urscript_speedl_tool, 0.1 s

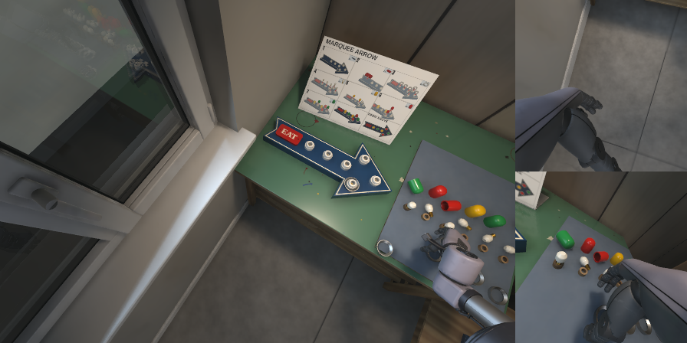R 586 854 79, 0 100 0, 82 0 57, 66, tips 15 6 124, 24 87 125, 5 87 126, -11 40 66, -27 38 59. L -159 1074 -440, 30 61 -73, 20 -79 -58, 96, tips 15 12 123, 26 -105 124, 5 -106 125, -16 -106 122, -40 -102 103. Base. Camera 1733, 0 93 36, 100 0 0

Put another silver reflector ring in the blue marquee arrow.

speedl(in_tool([-0.177, 0.051, 0.047, 0.01, 0.01, 0.43]), a=5) # right
rq_move(78) # right
set_thumb([0.000, 0.000, 0.000]) # right
set_index([0.000, 0.000, 0.000]) # right
set_middle([0.000, 0.000, 0.000]) # right
set_ring([0.000, 0.000, 0.000]) # right
set_little([0.000, 0.000, 0.000]) # right
speedl(in_tool([0.000, 0.000, 0.000, 0.00, 0.00, 0.00]), a=5) # left
rq_move(0) # left
set_thumb([0.000, 0.000, 0.000]) # left
set_index([0.000, 0.000, 0.000]) # left
set_middle([0.000, 0.000, 0.000]) # left
set_ring([0.000, 0.000, 0.000]) # left
set_little([0.000, 0.000, 0.000]) # left
set_base([0.000, 0.000, 0.00])
